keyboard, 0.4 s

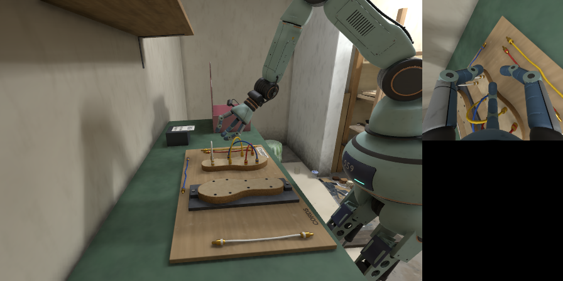R 35 283 810, -72 68 -14, 66 73 17, 34, tips 0 -28 146, 20 12 146, -20 12 146. Base. Camera 393, -2 36 93, 100 5 0

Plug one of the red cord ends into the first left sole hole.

> a12 f47 w24 k2 e10 j2 z4 thumb 0 1 0 index 2 1 1 middle -2 1 1
